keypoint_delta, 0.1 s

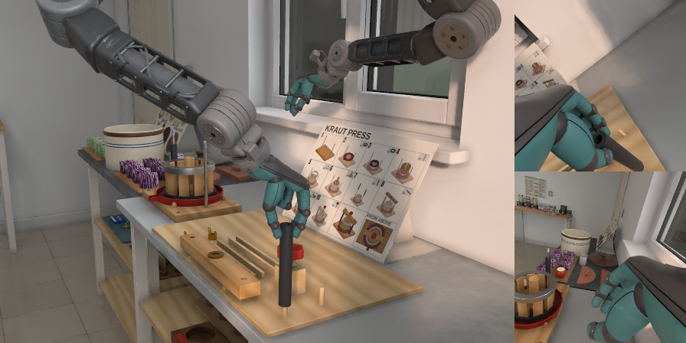R 100 154 1450, -45 89 6, -28 -20 94, 20, tips 15 29 124, 23 64 125, 6 64 126, -10 40 66. L 49 296 840, -1 100 1, -88 0 -48, 14, tips 15 -31 124, 24 -61 126, 6 -59 125, -10 -42 56. Base. Camera 466, 0 22 97, 100 0 0

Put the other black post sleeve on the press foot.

R500500500t500500500i500499500m500500500r500500500 L500450507512501507489501495t502483494i498510496m500506497r500500500 B500500500
